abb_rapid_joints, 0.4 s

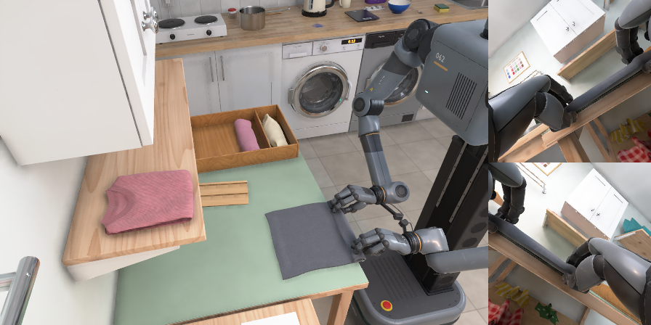R joints 23 20 -98 74 -71 -93 128, 411 26 828, 85 2 -52, 52 0 85, 7, tips 18 38 122, 25 62 125, 6 61 124, -13 42 57. L joints -19 41 -42 89 -118 -56 151, 410 189 829, 85 -4 -52, -52 -1 -85, 9, tips 17 -37 122, 25 -62 124, 6 -62 124, -13 -41 58. Torso joints 739. Base. Camera 823 735 1699, -12 -76 -64, -98 19 -5
T_ROB_R: MoveAbsJ [22.6,19.8,-98.1,73.8,-71.3,-92.6,128.3], vmax, fine, tool0;
T_ROB_R: g_MoveTo 6.7;
T_ROB_R: Set_thumb [17.5,38.4,121.8];
T_ROB_R: Set_index [24.9,62.5,124.6];
T_ROB_R: Set_middle [5.6,60.8,123.9];
T_ROB_R: Set_ring [-13.4,41.7,57.3];
T_ROB_L: MoveAbsJ [-18.8,40.5,-42.2,89.1,-117.6,-56.2,151.4], vmax, fine, tool0;
T_ROB_L: g_MoveTo 8.5;
T_ROB_L: Set_thumb [17.5,-37.0,121.7];
T_ROB_L: Set_index [24.9,-61.9,124.3];
T_ROB_L: Set_middle [5.6,-62.1,123.8];
T_ROB_L: Set_ring [-13.4,-41.1,57.8];
Set_torso [739.0];
Set_base [0.0,0.0,0.0];

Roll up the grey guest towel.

T_ROB_R: MoveAbsJ [22.7,19.3,-98.3,72.8,-72.3,-93.4,128.8], vmax, fine, tool0;
T_ROB_R: g_MoveTo 0.0;
T_ROB_R: Set_thumb [18.5,45.3,119.8];
T_ROB_R: Set_index [23.9,54.7,122.6];
T_ROB_R: Set_middle [5.6,56.1,121.8];
T_ROB_R: Set_ring [-13.4,42.4,56.6];
T_ROB_L: MoveAbsJ [-18.3,40.5,-42.6,88.0,-118.9,-58.1,152.6], vmax, fine, tool0;
T_ROB_L: g_MoveTo 0.0;
T_ROB_L: Set_thumb [18.3,-43.1,119.9];
T_ROB_L: Set_index [24.9,-56.0,122.3];
T_ROB_L: Set_middle [5.6,-56.4,121.8];
T_ROB_L: Set_ring [-13.4,-42.3,56.6];
Set_base [-0.3,0.0,0.0];
